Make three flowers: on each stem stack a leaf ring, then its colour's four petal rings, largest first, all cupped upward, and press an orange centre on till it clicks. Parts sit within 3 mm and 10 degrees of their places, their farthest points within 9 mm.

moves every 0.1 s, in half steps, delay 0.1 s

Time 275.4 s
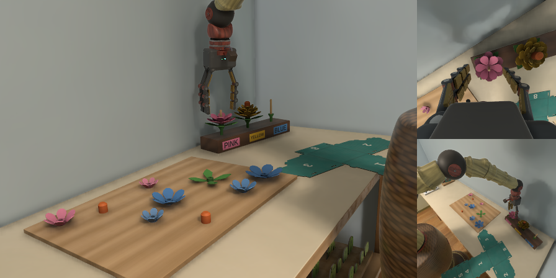C515 R504553548495599509589500545085e559432466

R446492416499494497500
R444500407496494498500
R443504405496494498500
R442504406498494499500
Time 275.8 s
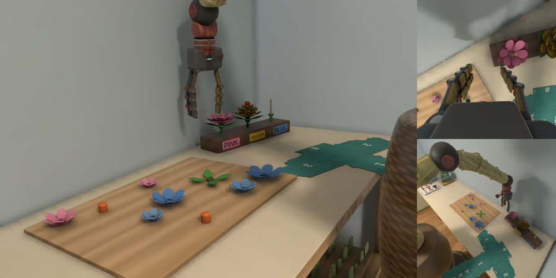C515 R492553530496600508587499549073e553427458

R442506406498494499500
R442508406497494501500
R442508406497494501500
R444510407497494501500
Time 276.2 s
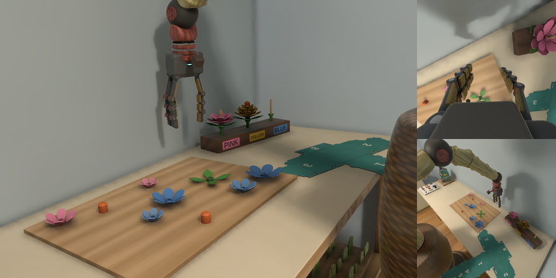C515 R479555510497600507585499553073e546425448

R444510407496494498500
R445510408496494498500
R443510409497494501500
R444510410497494501500
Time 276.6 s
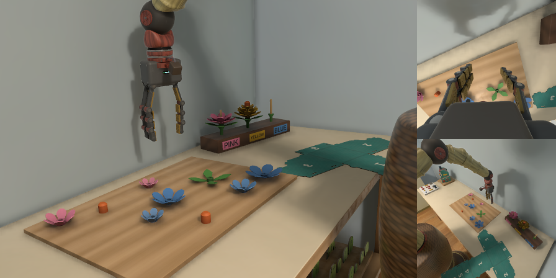C515 R466558490498600505582499557073e539425439

R445510408497494501500
R444512407497494501500
R444514407497494501500
R444514410498494499500
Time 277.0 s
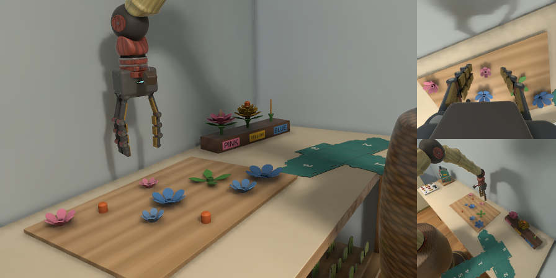C515 R453561470498600504580499560073e531428430

R444512410498494499500
R445514408496494500500
R445514408496494500500
R445514408497494501500
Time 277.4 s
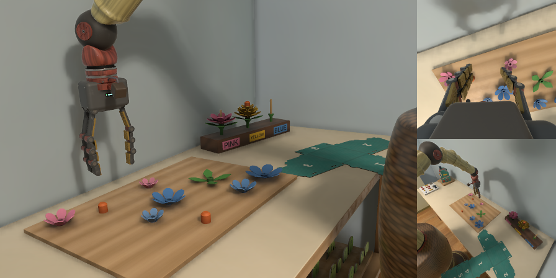C515 R441565450499600502577499564073e523433420

R443512409497494501500
R444512410497494501500
R453514419497494501500
R460512432497494501500
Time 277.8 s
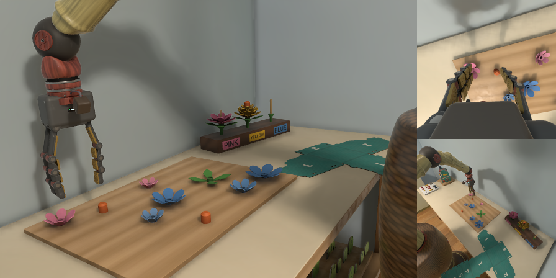C515 R428569431500600501574499567073e515440411

R473506453
R484502471499498502500
R495496488499498502500
hold
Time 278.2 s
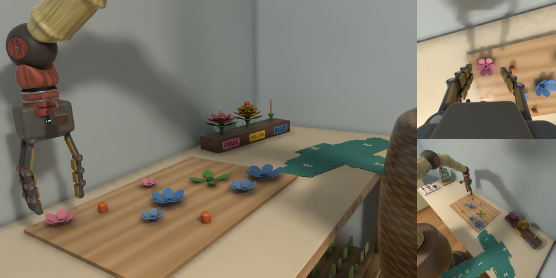C515 R422571422500600501572500569073e511445406

hold
hold
hold
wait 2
R504496502
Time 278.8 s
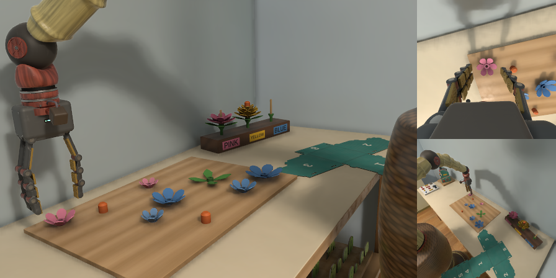C515 R422571422500600500572500569073e511445405

hold
hold
hold
R504512502
R504530502500498500500
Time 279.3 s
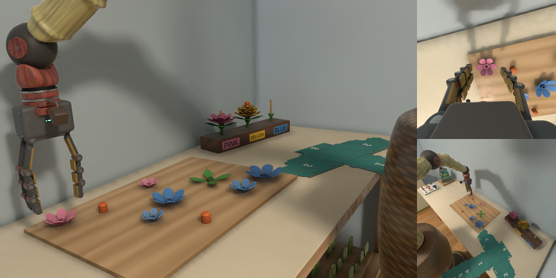C515 R422571422500600500572500569073e511445406

R504538502
R502530501
R503514499
hold
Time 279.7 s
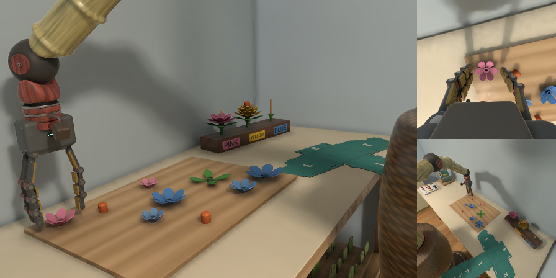C515 R422578422500600500571500570073e509450406

hold
R504496500500500500482
hold
hold
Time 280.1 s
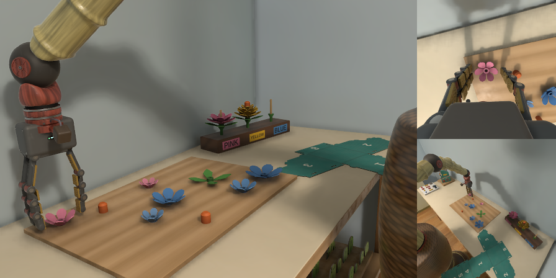C515 R422579422500600500571500570073e509451406

hold
R503494499
hold
hold
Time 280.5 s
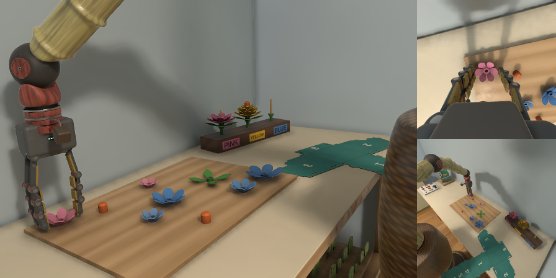C515 R422579422500600500571500570057e509451406

hold
hold
R503494499
R503490499
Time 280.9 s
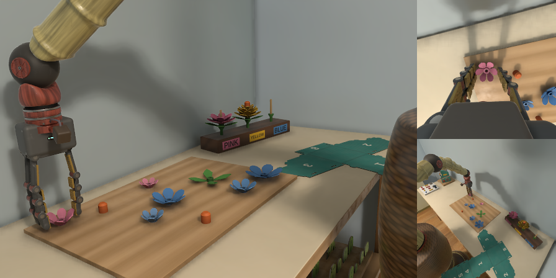C515 R422579422500600500571500570055e509451406

R504480500
R504468502
R508460507500498500500
R515456518
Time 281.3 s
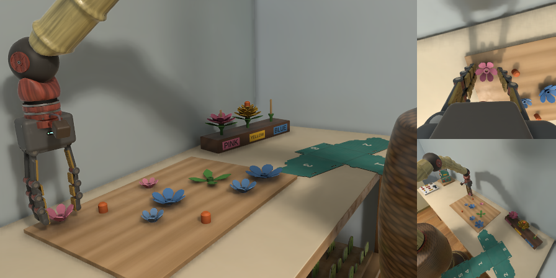C515 R422576422500600500571500570055e510449406

R529456543500498500500
R543456567500496500500
R554460584
R557464591500496500500
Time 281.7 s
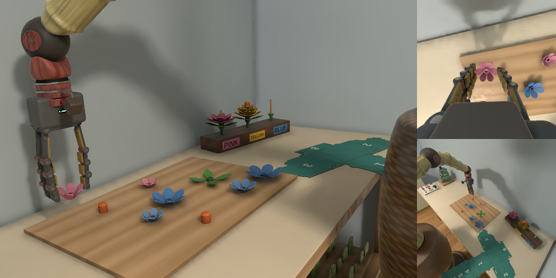C515 R427567431500600500570500572055e515440410

R558466594500496500500
R558468594500496500500
R559470592
R559472592501496498500
